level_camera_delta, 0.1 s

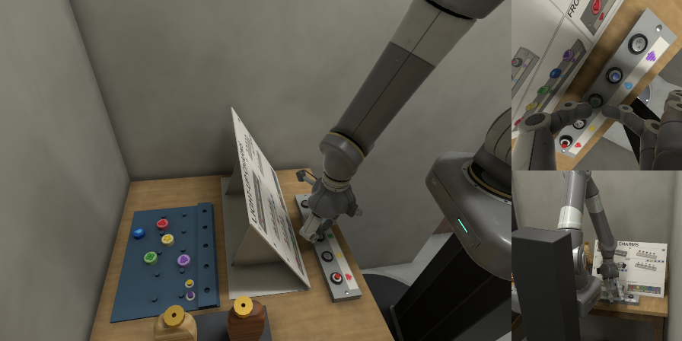R 196 585 458, 2 100 2, 76 -2 65, 13, tips 0 -19 158, 30 121 160, 0 17 160, -30 125 157. Base. Camera 1451, 3 64 77, 100 -4 0

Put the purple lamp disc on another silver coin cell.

R507478505500498499501t500500500i500503497m500501501r500500501 B500500500
